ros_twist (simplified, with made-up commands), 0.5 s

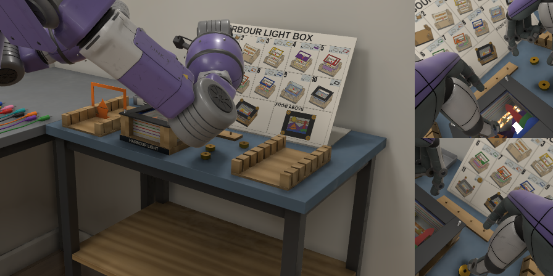R 566 -130 118, 0 18 -98, 97 24 4, 36, tips 15 13 125, 15 83 126, 6 44 74, -10 40 66. L 547 -4 130, -1 -16 -99, -95 31 -4, 36, tips 15 -13 125, 15 -83 126, 6 -43 75, -10 -40 66. Base. Camera -519 -898 503, 77 55 -34, 59 -81 2

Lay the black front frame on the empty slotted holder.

right_twist: {linear: {x: -0.045, y: 0.049, z: -0.018}, angular: {x: 0.12, y: 0.04, z: -0.35}}
right_gripper: {position: 0.029}
right_thumb: {thumb_x: 0.000, thumb_y: 0.005, thumb_z: 0.000}
right_index: {index_x: 0.000, index_y: -0.010, index_z: 0.000}
right_middle: {middle_x: 0.000, middle_y: 0.000, middle_z: 0.000}
right_ring: {ring_x: 0.000, ring_y: 0.000, ring_z: 0.000}
left_twist: {linear: {x: -0.011, y: 0.181, z: -0.038}, angular: {x: -0.20, y: 0.06, z: 0.51}}
left_gripper: {position: 0.027}
left_thumb: {thumb_x: 0.000, thumb_y: -0.008, thumb_z: 0.000}
left_index: {index_x: 0.000, index_y: 0.014, index_z: 0.000}
left_middle: {middle_x: -0.001, middle_y: -0.001, middle_z: -0.003}
left_ring: {ring_x: 0.000, ring_y: -0.001, ring_z: -0.002}
cmd_vel: {linear: {x: 0.000, y: 0.000}, angular: {z: 0.000}}
